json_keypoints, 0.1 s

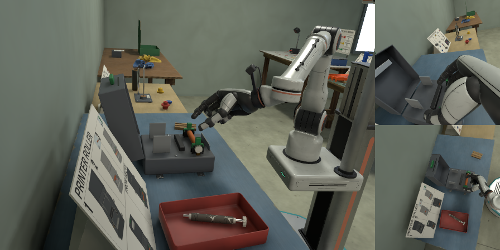R 598 260 180, 77 9 -63, 12 -99 1, 51, tips 21 18 177, 21 117 178, 9 62 106, -14 57 93, -31 56 84. Camera 756 1184 527, -12 -92 -37, -99 10 7
{"arm": {"points": [505.9, 248.8, 256.5, 593.7, 294.8, 180.2, 602.5, 224.7, 180.7], "thumb": [21.5, 17.5, 177.0], "index": [20.9, 116.7, 177.7], "middle": [8.9, 62.2, 105.5], "ring": [-13.9, 57.5, 93.2], "little": [-30.7, 55.9, 84.0]}}

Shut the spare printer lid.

{"arm": {"points": [545.2, 244.8, 285.9, 635.1, 291.2, 212.2, 643.9, 220.6, 212.8], "thumb": [21.5, 17.4, 176.9], "index": [21.8, 116.5, 177.8], "middle": [8.9, 62.2, 105.8], "ring": [-13.9, 57.5, 92.6], "little": [-30.5, 56.0, 84.2]}}
